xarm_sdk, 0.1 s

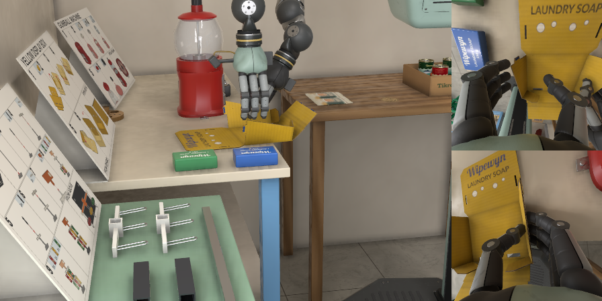R 466 -94 34, 54 28 -79, 17 -96 -22, 0, tips 0 -10 144, 23 6 146, 0 6 146, -23 7 146. L 467 72 89, 0 5 -100, 19 -98 -5, 57, tips 0 39 146, 23 -36 147, 0 -36 147, -23 -36 147. Base. Camera 456 1525 460, 5 -95 -31, -100 -4 -3
right.set_servo_cartesian([466.2, -94.3, 34.4, -164.2, -34.4, 0.9])
right.set_gripper_position(0)
right.move_thumb(0.0, -9.7, 144.0)
right.move_index(23.0, 5.7, 146.5)
right.move_middle(0.0, 6.1, 146.1)
right.move_ring(-23.0, 6.7, 146.0)
left.set_servo_cartesian([467.0, 72.5, 88.7, -177.2, -0.3, 11.1])
left.set_gripper_position(387)
left.move_thumb(0.0, 39.1, 145.6)
left.move_index(23.0, -35.8, 147.1)
left.move_middle(0.0, -35.9, 147.0)
left.move_ring(-23.0, -36.0, 147.0)
base.move(0.0, 0.0, 0.0)

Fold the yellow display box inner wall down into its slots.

right.set_servo_cartesian([466.5, -94.3, 33.8, -164.2, -34.4, 0.9])
right.move_thumb(0.0, -3.6, 141.7)
right.move_index(23.0, 1.8, 145.0)
right.move_middle(0.0, 2.2, 144.3)
right.move_ring(-23.0, 3.6, 144.0)
left.set_servo_cartesian([479.0, 40.3, 102.0, -185.3, -0.1, 11.2])
left.set_gripper_position(382)
left.move_thumb(0.0, 37.7, 144.8)
left.move_index(23.0, -36.1, 147.1)
left.move_middle(0.0, -36.3, 147.0)
left.move_ring(-23.0, -36.3, 147.0)
base.move(0.0, -0.2, 0.0)
